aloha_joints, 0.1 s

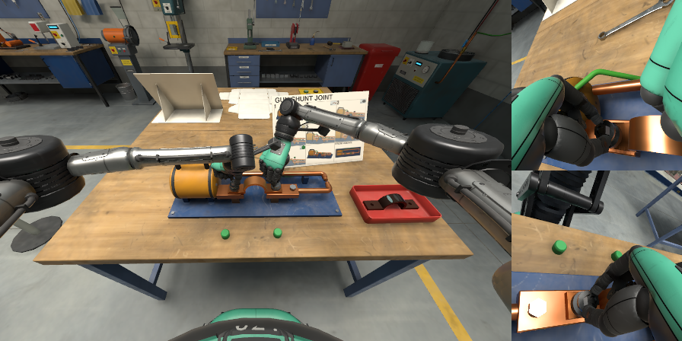R joints 85 19 -92 57 120 -96 -111, 480 -68 103, 0 0 -100, -86 50 0, 5, tips 15 33 124, 15 63 126, 6 44 75, -10 40 66, -22 39 60. L joints 83 30 -94 108 44 -98 110, 477 72 102, 0 0 -100, -85 -53 0, 5, tips 15 -33 125, 15 -62 125, 6 -44 74, -10 -41 66, -21 -40 59. Torso joints 333. Base. Head 0 42. Camera 103 0 521, 71 0 -70, 0 -100 0
[1.445, 0.524, -1.639, 1.879, 0.774, -1.704, 1.919, 0.05, 0.015, -0.033, 0.125, 0.015, -0.062, 0.125, 0.006, -0.044, 0.074, -0.010, -0.041, 0.066, -0.021, -0.040, 0.059, 1.478, 0.328, -1.600, 0.996, 2.100, -1.682, -1.944, 0.05, 0.015, 0.033, 0.124, 0.015, 0.063, 0.126, 0.006, 0.044, 0.075, -0.010, 0.040, 0.066, -0.022, 0.039, 0.060, 0.333, 0.000, 0.000, 0.000, 0.001, 0.734]

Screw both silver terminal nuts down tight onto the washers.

[1.459, 0.615, -1.659, 1.954, 0.743, -1.537, 1.720, 0.00, 0.016, -0.046, 0.120, 0.018, -0.047, 0.121, 0.006, -0.044, 0.071, -0.010, -0.041, 0.063, -0.021, -0.040, 0.057, 1.461, 0.430, -1.574, 1.122, 2.114, -1.534, -1.722, 0.00, 0.016, 0.042, 0.121, 0.017, 0.048, 0.122, 0.006, 0.044, 0.072, -0.010, 0.040, 0.064, -0.021, 0.039, 0.058, 0.333, 0.000, 0.000, 0.000, 0.001, 0.733]
